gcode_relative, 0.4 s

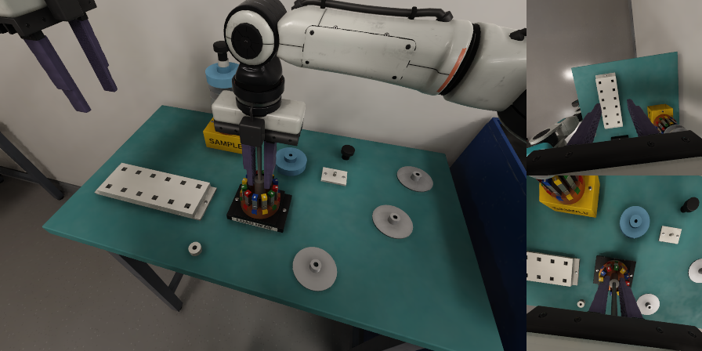R 454 38 103, 0 0 -100, -19 -98 0, 21. L 524 340 228, 0 0 -100, 98 -19 0, 60. Base. Head 5 49. Camera 148 6 462, 66 5 -75, 8 -100 0

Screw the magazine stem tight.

T1 G91 G1 X0.0 Y0.4 Z-0.1 A0.1 B-0.1 C-46.0 S0.0
